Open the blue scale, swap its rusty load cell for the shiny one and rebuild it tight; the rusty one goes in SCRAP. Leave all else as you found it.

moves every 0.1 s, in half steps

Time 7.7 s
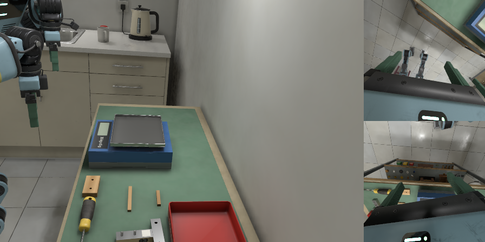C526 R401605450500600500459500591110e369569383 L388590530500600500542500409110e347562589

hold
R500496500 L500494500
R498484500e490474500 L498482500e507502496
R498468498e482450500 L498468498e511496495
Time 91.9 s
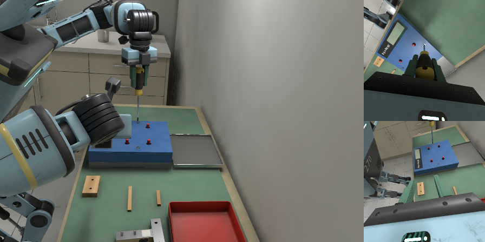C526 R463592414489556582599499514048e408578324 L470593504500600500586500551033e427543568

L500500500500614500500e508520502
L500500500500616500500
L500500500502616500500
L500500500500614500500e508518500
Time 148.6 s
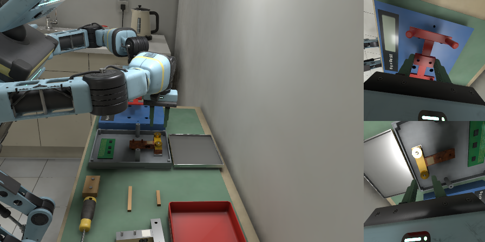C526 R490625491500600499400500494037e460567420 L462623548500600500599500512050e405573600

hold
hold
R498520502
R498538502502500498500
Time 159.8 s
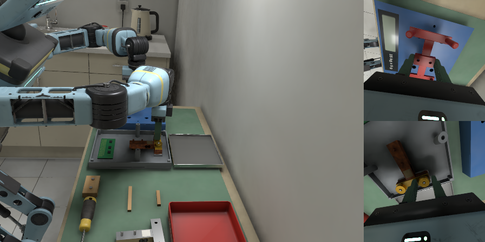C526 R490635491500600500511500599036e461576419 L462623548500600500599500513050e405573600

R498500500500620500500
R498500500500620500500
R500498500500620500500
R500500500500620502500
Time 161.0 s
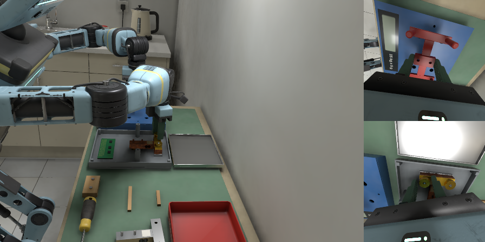C526 R490635491500600501536500407036e461575419 L462623548500600500599500513050e405573600

R500500500500622500500
R500500500500620502500
R500500500500618502500
R500500500500620502500
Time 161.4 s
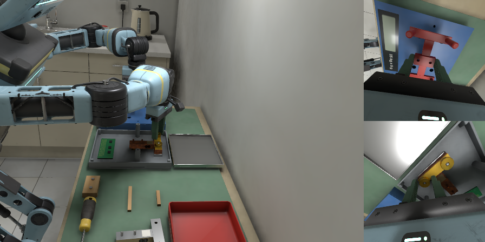C526 R490635491500600501460501409036e461574419 L462623548500600500599500513050e405573600

R500500500500622500500e500490502
R500500500500620500500
R500500500500612502464
R498500500500570502500
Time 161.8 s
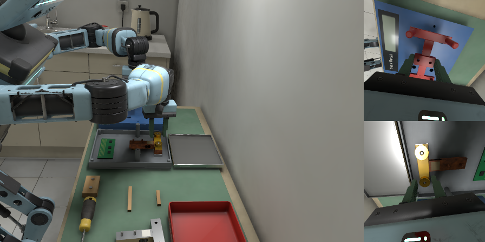C526 R490635491500600501401501483035e461573419 L462623548500600500599500513050e405573600

R500500500500526500500
hold
hold
hold
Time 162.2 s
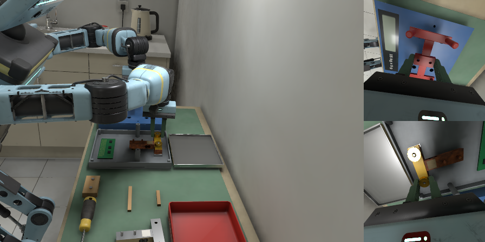C526 R489635491500600500400500495024e461573419 L462623548500600500599500513050e405573600

R500498500500450500500
R500498500500400498500
R500498500500382498500
R500498500500382498500
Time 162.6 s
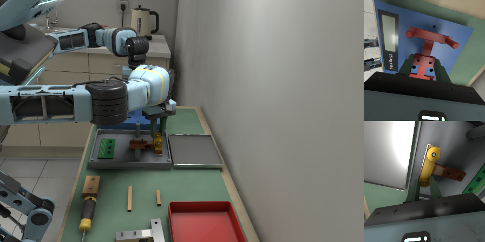C526 R489635491500600500426500432024e461574419 L462623548500600500599500513050e405573600

R502498500500380498500
R502498500502380498500
R502498500502380498500
R502498500502380498500
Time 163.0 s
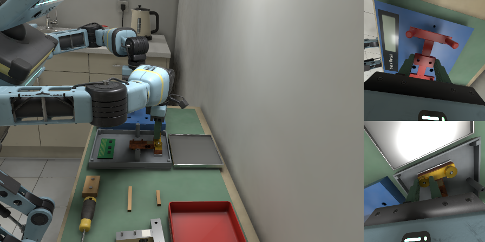C526 R489635491500600500495500400024e461575419 L462623548500600500599500513050e405573600

R500498500502380498500
R500498500502380498500
R500498500502380498500e502496500
R502498500502380498500
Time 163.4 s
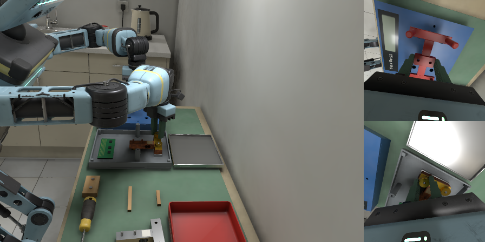C526 R489635491500600500574500433024e461575419 L462623548500600500599500513050e405573600

R502498500502380498500
R500498500500378498500
R500498500500380498500
R500498500500380498500
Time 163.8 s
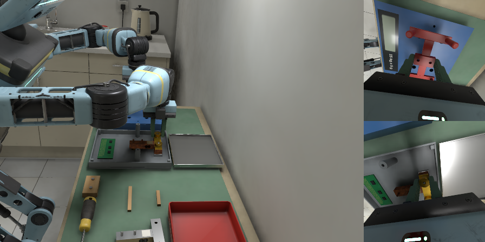C526 R489635491500600500596500526024e461575419 L462623548500600500599500513050e405573600

R500498500500380498500
R500498500500380498500
R500498500502380498500
R500498500502380498500
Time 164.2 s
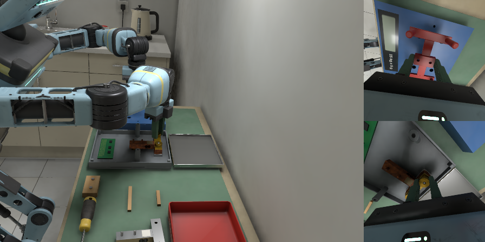C526 R489635491500600500540500592024e461576419 L462623548500600500599500513050e405573600

R500498500502380498500
R500498500500380498500
R500498500500380498500e500494500
R500498500502388498500
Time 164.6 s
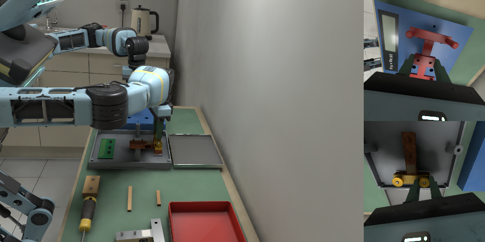C526 R489635491500600500454500589024e461576419 L462623548500600500599500513050e405573600

R500498500500430500500
R500498500500474500512
hold
hold
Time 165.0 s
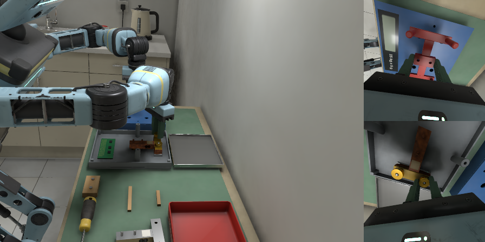C526 R489635491500600500437500577024e461576419 L462623548500600500599500513050e405573600

hold
hold
hold
R500500500500508500500
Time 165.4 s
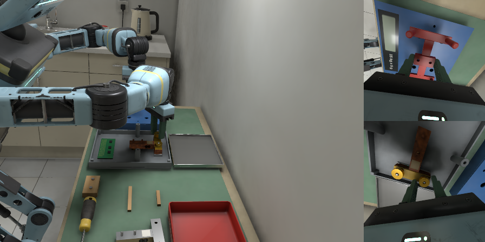C526 R489634491500600500437500578036e461576419 L462623548500600500599500513050e405573600

R500502500500550500500
R500502500500594500500
R500500500500614502500
R500500500500620502500
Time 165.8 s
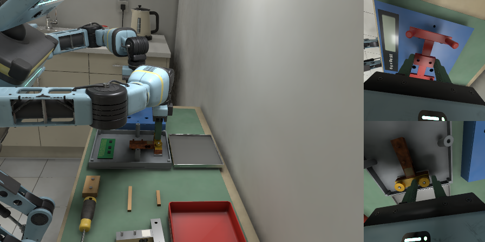C526 R490634491500600500500500600036e461576419 L462623548500600500599500513050e405573600

R500500500500620500500
R500500500500620500500
R500500500500620500500
R500500500500620502500
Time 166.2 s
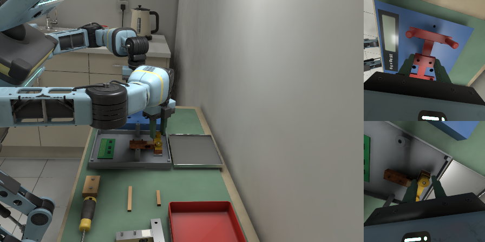C526 R490635491501600500570500571036e461576419 L462623548500600500599500513050e405573600

R500500500500620502500e498492496
R500500500502620500500
R500498500500620500500
R500500498500620502500
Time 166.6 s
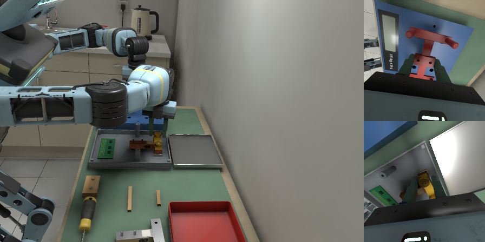C526 R490634491500600500598500479036e461575419 L462623548500600500599500513050e405573600

R500500500500620502500
R500500500500620500500
R498500500500620500500
R500500500500620502500
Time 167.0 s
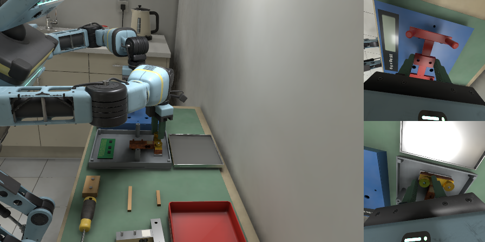C526 R489634491501600501545500411036e461574419 L462623548500600500599500513050e405573600

R500500500500618502500
R500500500500620502500
R500500500500620500500
R500500500500620500500
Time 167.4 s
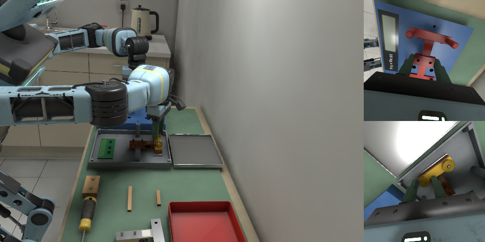C526 R490634491500600500469501405036e461574419 L462623548500600500599500513050e405573600

R500500500500618502500e500492504
R500500500500620502500
R500500500500620500500
R498500500500612502464
